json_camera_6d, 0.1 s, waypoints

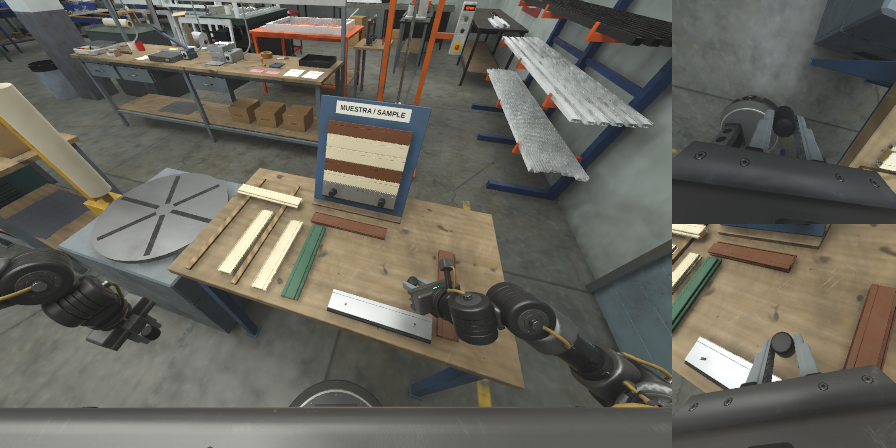R 216 168 629, -21 -4 98, 96 -22 20, 28. L -488 284 587, 0 66 75, 27 -73 64, 28. Base. Head 0 49. Camera 680, 0 -66 -75
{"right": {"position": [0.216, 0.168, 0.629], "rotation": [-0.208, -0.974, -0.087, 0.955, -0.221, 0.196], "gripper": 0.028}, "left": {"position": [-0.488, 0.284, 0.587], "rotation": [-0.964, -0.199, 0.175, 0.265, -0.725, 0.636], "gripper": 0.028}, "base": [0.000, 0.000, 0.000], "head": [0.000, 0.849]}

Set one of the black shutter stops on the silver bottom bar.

{"right": {"position": [0.217, 0.172, 0.625], "rotation": [-0.226, -0.970, -0.092, 0.947, -0.241, 0.212], "gripper": 0.000}, "left": {"position": [-0.483, 0.284, 0.585], "rotation": [-0.962, -0.208, 0.180, 0.275, -0.723, 0.634], "gripper": 0.000}, "base": [0.000, 0.000, 0.000], "head": [-0.009, 0.856]}
